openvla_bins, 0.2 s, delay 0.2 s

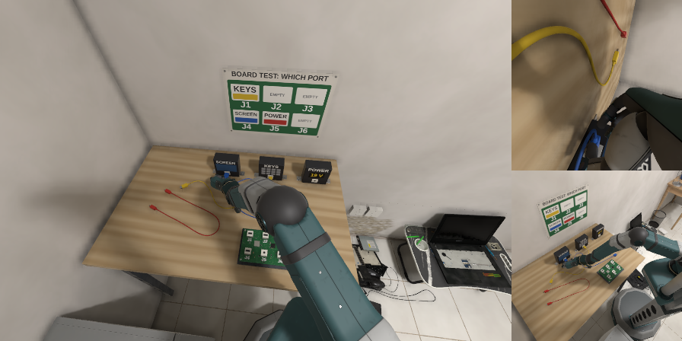R -138 36 955, 19 -25 95, -98 -15 16, 15, tips 17 26 107, 17 68 107, 6 43 74. Base. Head 38 51. Camera 783, 0 -63 -77

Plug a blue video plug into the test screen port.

128 128 127 128 128 128 20 128 132 128 128 124 128 128 128 128 128 128 128 128 128
